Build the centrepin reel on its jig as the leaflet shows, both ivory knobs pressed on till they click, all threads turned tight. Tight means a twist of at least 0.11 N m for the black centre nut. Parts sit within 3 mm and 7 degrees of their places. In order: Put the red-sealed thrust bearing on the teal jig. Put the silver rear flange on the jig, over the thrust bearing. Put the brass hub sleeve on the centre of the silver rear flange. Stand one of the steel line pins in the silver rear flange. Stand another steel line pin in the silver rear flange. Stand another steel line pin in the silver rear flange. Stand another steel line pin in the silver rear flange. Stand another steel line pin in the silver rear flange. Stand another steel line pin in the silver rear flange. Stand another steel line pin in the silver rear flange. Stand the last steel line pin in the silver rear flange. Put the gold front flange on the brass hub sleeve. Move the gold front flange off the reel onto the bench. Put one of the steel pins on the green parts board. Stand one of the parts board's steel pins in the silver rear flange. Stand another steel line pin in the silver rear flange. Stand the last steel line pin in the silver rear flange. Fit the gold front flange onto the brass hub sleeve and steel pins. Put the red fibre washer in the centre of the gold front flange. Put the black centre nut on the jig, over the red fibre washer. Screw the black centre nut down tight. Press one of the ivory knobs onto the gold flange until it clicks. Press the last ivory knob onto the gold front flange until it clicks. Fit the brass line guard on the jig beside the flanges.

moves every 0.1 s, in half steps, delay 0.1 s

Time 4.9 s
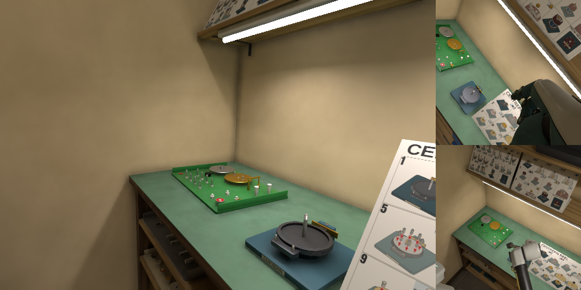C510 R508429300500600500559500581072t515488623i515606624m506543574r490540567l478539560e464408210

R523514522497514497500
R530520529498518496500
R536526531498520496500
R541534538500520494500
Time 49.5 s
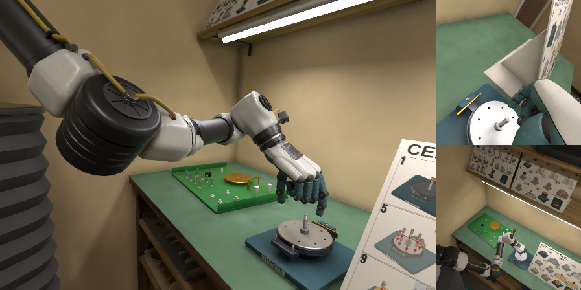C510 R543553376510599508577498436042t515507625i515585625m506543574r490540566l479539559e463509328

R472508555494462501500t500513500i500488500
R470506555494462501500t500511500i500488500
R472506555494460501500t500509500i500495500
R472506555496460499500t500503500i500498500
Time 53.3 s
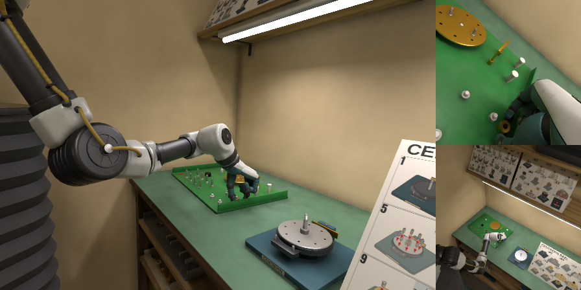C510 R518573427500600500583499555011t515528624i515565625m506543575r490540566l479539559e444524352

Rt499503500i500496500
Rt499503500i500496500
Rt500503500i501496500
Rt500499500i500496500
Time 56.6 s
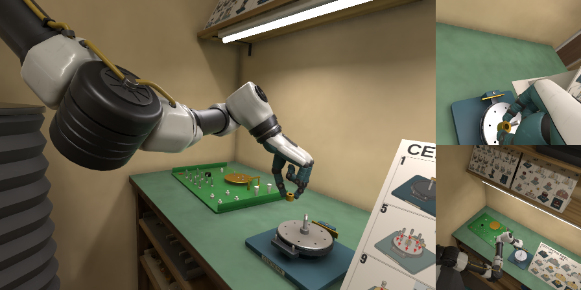C510 R543548377500600500595500469005t515533624i516560625m507545563r490543556l478542551e468501321

R521500452500526500500
R510510474
R501514494
R498510502
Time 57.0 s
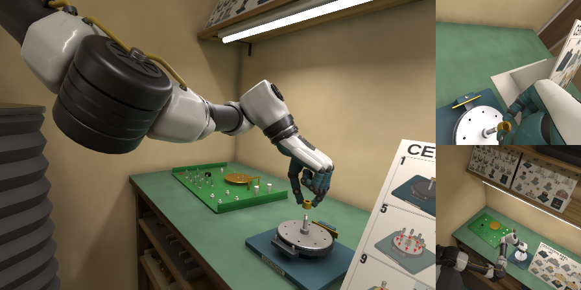C510 R547549369500600500590500456005t515533624i516560625m507545563r490543556l478542551e469499319

R498504502
hold
hold
hold
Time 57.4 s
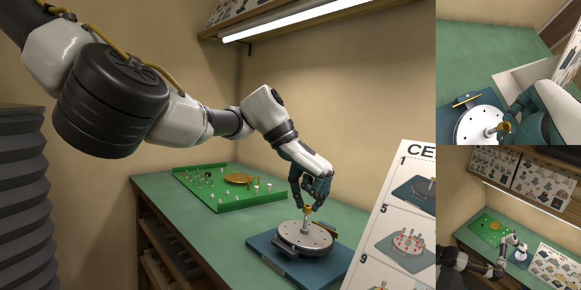C510 R547551369500600500590500456005t515533624i516560625m507545563r490543556l478542551e469500320

R498498502
R499498504
R499500506
R497502505
R496504503t503513496
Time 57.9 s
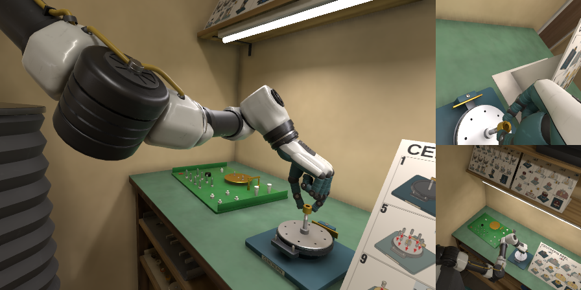C510 R547551370500600500590500456005t515533624i516560625m507545563r490543556l478542551e468501321

R498506500
R498508500
R498508500
R498508500
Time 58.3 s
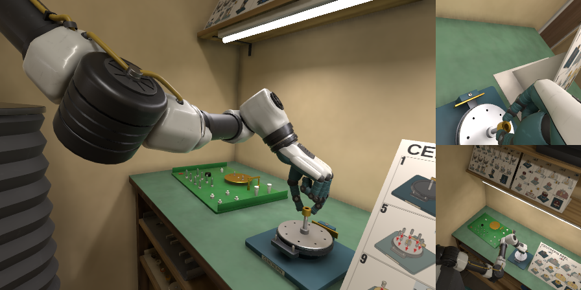C510 R547553370500600500590500456005t516533624i516559625m507545563r490543556l478542551e467502322

R498508500500502500500
R498508500
R498508500
R498508500
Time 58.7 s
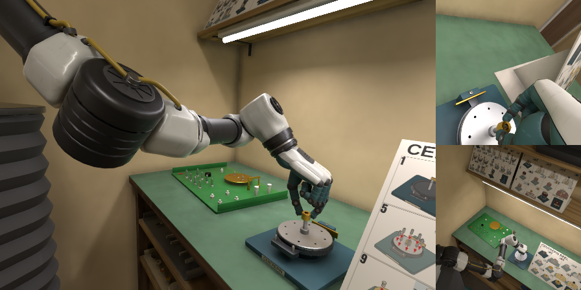C510 R547555370500600500589500455005t516533624i516559625m507545563r490543556l478542551e466504323

R498508500
R498508502
R498508500
R498510500
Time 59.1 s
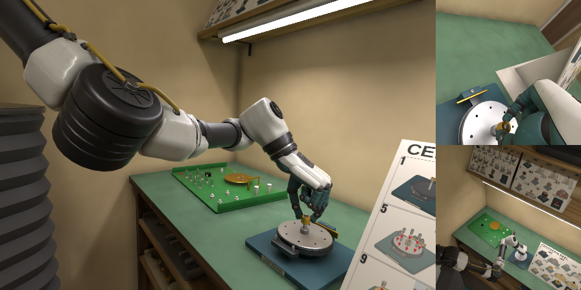C510 R547557370500600500589500455005t516533624i516559625m507545563r490543556l478542551e466505324

R498508500
R498508500
R498508500
R498506500
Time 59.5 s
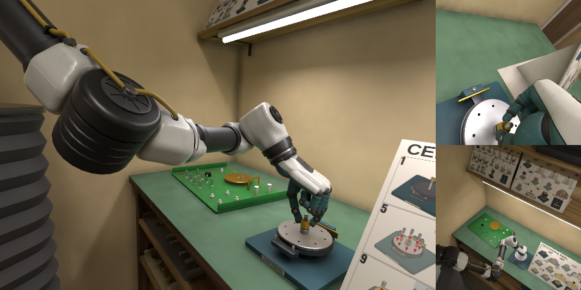C510 R547560370500600500589500455005t516533624i516559625m507545563r490543556l478542551e465506325

hold
R496500501
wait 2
R498500500t500507498i501493498
Rt500499500i500499500
Rt500498500i500502500
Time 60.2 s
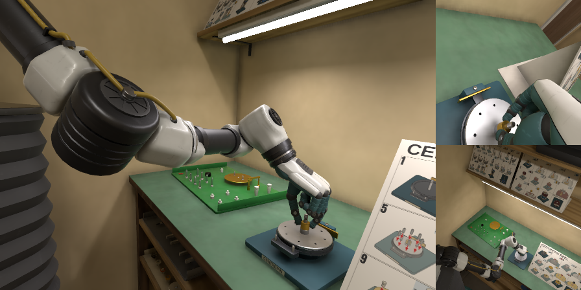C510 R547560370500600500589500455005t516532624i516560625m507545563r490543556l478542551e465507326

Rt500496500i500504500
Ri500504500
Rm500500501
Ri500503500m500500502r500499502l500499501
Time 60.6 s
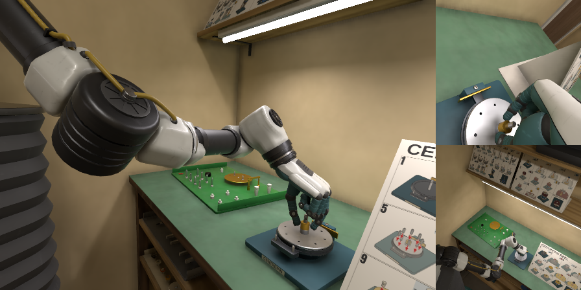C510 R547561370500600500589500455012t516528624i516564625m507545563r490543556l478542551e464507326

Rt500499500m500499507r500498506l501498505
Rm500499504r500498504l500499504
Ri499501500m500500503r500499506l500500504
Rm500500502r500499505l501499504
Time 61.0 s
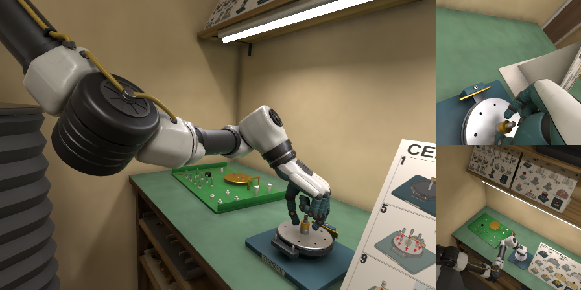C510 R547561370500600500589500455013t515527624i515566625m507544568r490541561l478540555e464507326

hold
Rt500499500m499500502r500500502l501499503
R498494500m499500502r500500501
R498484500m500500502
R496470503m500500502
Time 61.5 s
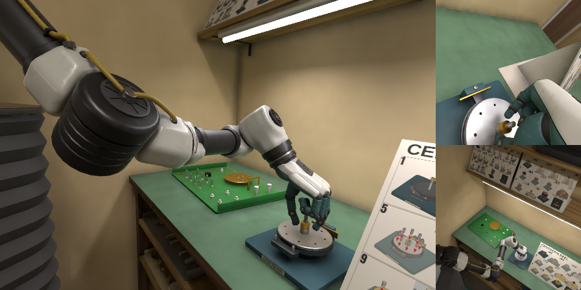C510 R547560370500600500589500455014t515526624i515567625m506544571r490540566l479539560e465506325

R490446514498496500500m500500502
R480432531498492500500t499504500i500496500m500500503
R465442562496484499500
R449468590496478499500t500504500
